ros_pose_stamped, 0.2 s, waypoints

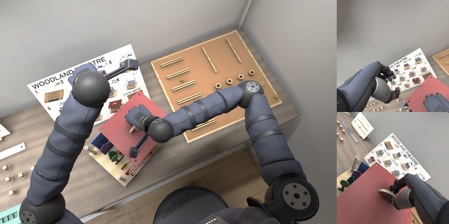R 530 -19 211, 9 0 -100, 97 24 9, 2, tips 15 39 124, 24 56 125, 6 56 126, -10 43 56, -22 42 51. L 610 25 446, 0 0 -100, -100 0 0, 30, tips 15 -24 124, 21 -69 126, 4 -69 125, -12 -70 122, -27 -72 109. Base. Camera 249 27 1083, 28 -19 -94, -56 -83 0
right_pose: {position: {x: 0.5300, y: -0.0192, z: 0.2108}, orientation: {x: 0.615, y: 0.787, z: 0.027, w: 0.037}}
right_gripper: {position: 0.0024}
right_thumb: {thumb_x: 0.0150, thumb_y: 0.0385, thumb_z: 0.1244}
right_index: {index_x: 0.0238, index_y: 0.0561, index_z: 0.1248}
right_middle: {middle_x: 0.0063, middle_y: 0.0558, middle_z: 0.1256}
right_ring: {ring_x: -0.0100, ring_y: 0.0431, ring_z: 0.0557}
right_little: {little_x: -0.0218, little_y: 0.0416, little_z: 0.0509}
left_pose: {position: {x: 0.6099, y: 0.0250, z: 0.4459}, orientation: {x: -0.707, y: 0.707, z: 0.001, w: 0.000}}
left_gripper: {position: 0.0297}
left_thumb: {thumb_x: 0.0151, thumb_y: -0.0244, thumb_z: 0.1244}
left_index: {index_x: 0.0210, index_y: -0.0688, index_z: 0.1256}
left_middle: {middle_x: 0.0041, middle_y: -0.0692, middle_z: 0.1254}
left_ring: {ring_x: -0.0124, ring_y: -0.0702, ring_z: 0.1217}
left_little: {little_x: -0.0274, little_y: -0.0723, little_z: 0.1093}
base: {forward: 0.0000, left: 0.0000, turn_left: 0.000}

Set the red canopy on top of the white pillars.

right_pose: {position: {x: 0.5282, y: 0.0332, z: 0.2200}, orientation: {x: 0.602, y: 0.797, z: 0.032, w: 0.036}}
right_gripper: {position: 0.0000}
right_thumb: {thumb_x: 0.0168, thumb_y: 0.0611, thumb_z: 0.1149}
right_index: {index_x: 0.0216, index_y: 0.0454, index_z: 0.1202}
right_middle: {middle_x: 0.0054, middle_y: 0.0440, middle_z: 0.1195}
right_ring: {ring_x: -0.0101, ring_y: 0.0434, ring_z: 0.0555}
right_little: {little_x: -0.0214, little_y: 0.0416, little_z: 0.0509}
left_pose: {position: {x: 0.6097, y: 0.0249, z: 0.4464}, orientation: {x: -0.707, y: 0.707, z: 0.000, w: 0.000}}
left_gripper: {position: 0.0292}
left_thumb: {thumb_x: 0.0152, thumb_y: -0.0244, thumb_z: 0.1245}
left_index: {index_x: 0.0209, index_y: -0.0690, index_z: 0.1256}
left_middle: {middle_x: 0.0041, middle_y: -0.0691, middle_z: 0.1254}
left_ring: {ring_x: -0.0125, ring_y: -0.0701, ring_z: 0.1217}
left_little: {little_x: -0.0273, little_y: -0.0721, little_z: 0.1093}
